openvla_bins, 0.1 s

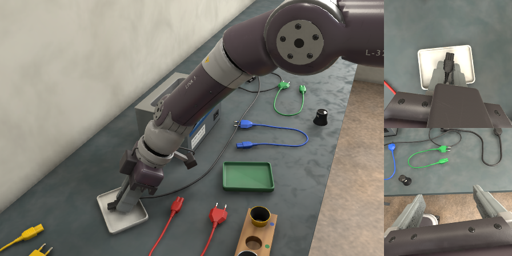R 523 -213 918, -60 48 65, 34 -58 74, 94. L -138 149 688, -49 77 42, -19 -56 80, 19. Camera 538, -5 -81 -58

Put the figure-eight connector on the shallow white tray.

128 128 128 128 128 128 255 128 128 128 128 128 128 0
